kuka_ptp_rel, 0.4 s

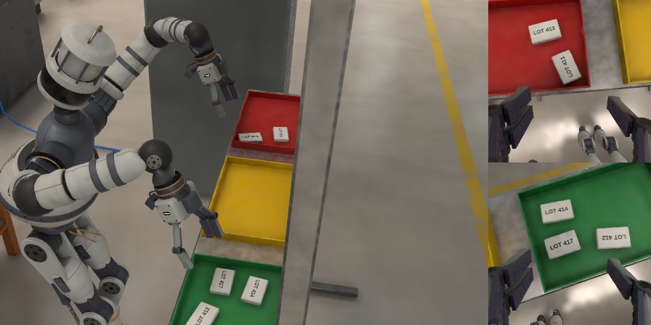R joints 157 49 56 72 -76 -87 34, 503 -402 1107, 43 -13 -89, -32 -95 -2, 95. L joints 155 39 74 91 -68 -90 45, 446 186 1120, 40 -3 -91, -8 -100 0, 95. Torso joints 419. Camera 706 -1255 1972, -11 80 -59, 99 16 4

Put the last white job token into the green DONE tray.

R: PTP_REL {A1 4.86, A2 4.66, A3 4.18, A4 8.32, A5 -2.22, A6 -8.64, A7 7.17}
L: PTP_REL {A1 0.99, A2 -0.01, A3 0.42, A4 -0.22, A5 0.18, A6 -0.60, A7 -0.02}
SET_torso({t1 -3.2})
